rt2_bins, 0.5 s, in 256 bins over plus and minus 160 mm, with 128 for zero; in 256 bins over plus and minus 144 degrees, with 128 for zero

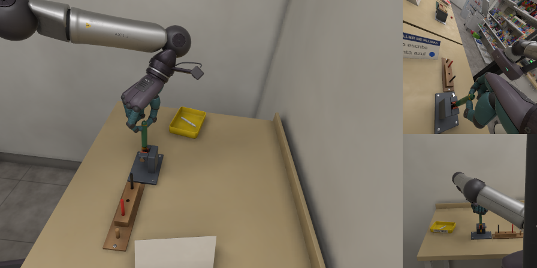R 581 130 141, -4 -4 -100, -78 -62 6, 4, tips 16 32 107, 18 56 109, 7 45 63, -10 43 56, -22 42 51. Camera 566 -447 582, 23 76 -61, 97 -20 12

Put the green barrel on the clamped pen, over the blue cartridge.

0 129 127 126 128 128 131 221 126 117 132 125 147 135 128 128 128 128 128 129 128 128 129
